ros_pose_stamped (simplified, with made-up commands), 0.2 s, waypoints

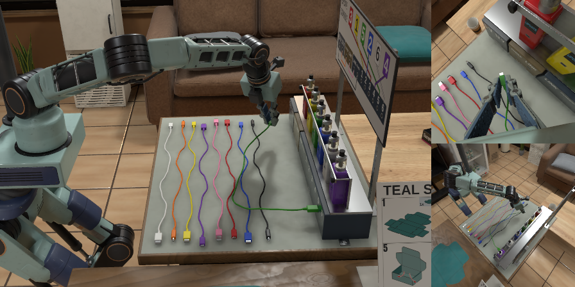R 657 143 875, 22 37 -90, 86 -51 0, 12. Base. Camera 507 -1218 1623, -1 85 -52, 100 -1 -3
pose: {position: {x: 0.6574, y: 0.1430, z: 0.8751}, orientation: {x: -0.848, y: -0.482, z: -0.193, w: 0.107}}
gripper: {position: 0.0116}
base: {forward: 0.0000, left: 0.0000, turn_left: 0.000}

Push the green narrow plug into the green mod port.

pose: {position: {x: 0.6614, y: 0.1168, z: 0.8872}, orientation: {x: -0.894, y: -0.391, z: -0.200, w: 0.087}}
gripper: {position: 0.0000}
base: {forward: 0.0002, left: 0.0000, turn_left: 0.000}
